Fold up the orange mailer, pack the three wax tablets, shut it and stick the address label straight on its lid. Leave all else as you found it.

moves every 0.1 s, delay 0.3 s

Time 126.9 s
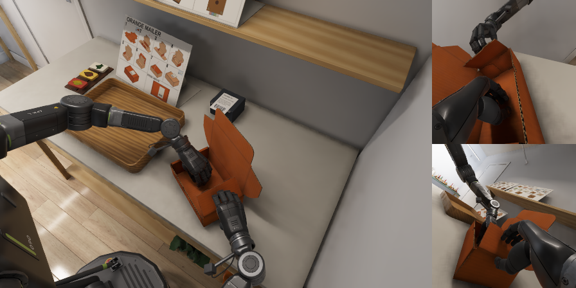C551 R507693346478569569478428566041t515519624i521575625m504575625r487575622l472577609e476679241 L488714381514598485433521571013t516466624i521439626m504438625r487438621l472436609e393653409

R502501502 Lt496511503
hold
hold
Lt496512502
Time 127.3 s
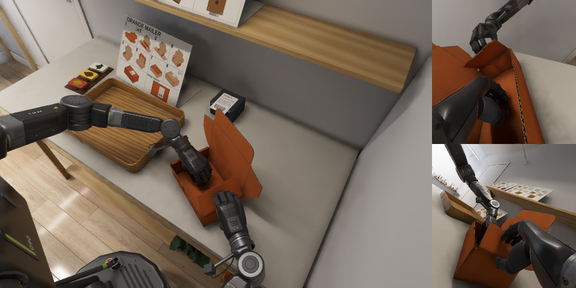C551 R507693346478569569478428566041t515519624i521575626m504575625r487575622l472577609e476679241 L488714381514598485433521571013t515467624i521439626m504438625r487438621l472436609e393653409

hold
R499505505497499499500t500498500i500502499m500501500r500501500l500502500
R496512512491497497500 Lt496512501
R495517514486496496500
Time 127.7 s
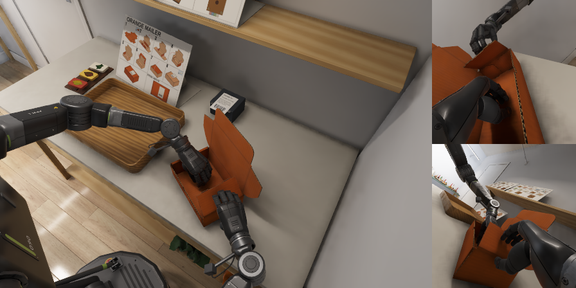C551 R507693346478569569478428566041t515519624i521575626m504575625r487575622l472577609e476679241 L488714381514598485433521571014t515467625i521439626m504438625r487438621l472436609e393653409

R496516512483498494500
R497514508481499493500i500499500 Lt496512502
R497511507481500493500 L498511501
R498509506481499493500t501501501
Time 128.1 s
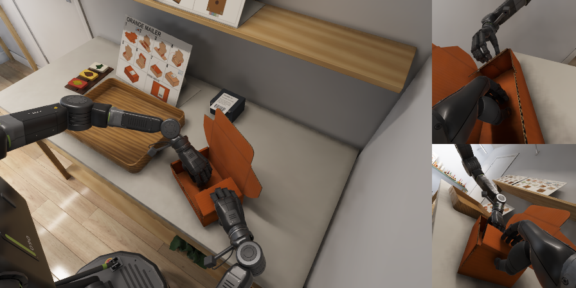C551 R506698349478579558473438574044t514517624i521577625m504576625r487576622l472579609e479677244 L488714380514598485433521571014t515467624i521439626m504438625r487438621l472436609e393653409

R498506506481499493500
R498505506482498493500t501504500r500496500l500495500
R499505505483498494500t501508499i500497500m500498500 Lt496513502
R500509503491499497500
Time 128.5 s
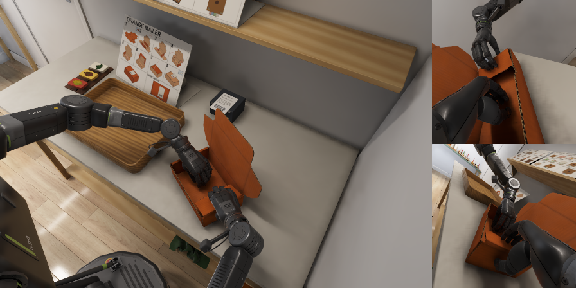C551 R505703351487593534467464587045t514516625i521576625m504577625r487576622l472579609e485671247 L488714380514598485433521571014t515468624i521439626m504438625r487438621l472436609e393653409

R501515500505499502500m500498500l500498500
R501518500509499504500t500508499i500498500m500498500e491511494
R503516502503499502500t501510499i500497500m500497500r500498500l500498500
R503511504496498499500t501511499i500496500l500498500
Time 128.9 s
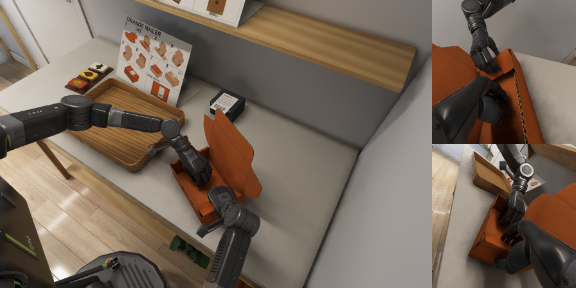C551 R505706351494598517463482591041t515518624i521574625m504575625r487573622l472574609e490666252 L488714381514598485433521571014t515468624i521439626m504438625r487438621l472436609e393653409

R502509504494498497500t501512498i500496499m500497499l500498500
R501508503493498497500t501513497i500496499m500497499r500498499l500497500 Lt497512502
R501507502493498497500t500514497i500496499m500496499r500497499
R500506501494498498500i500496500
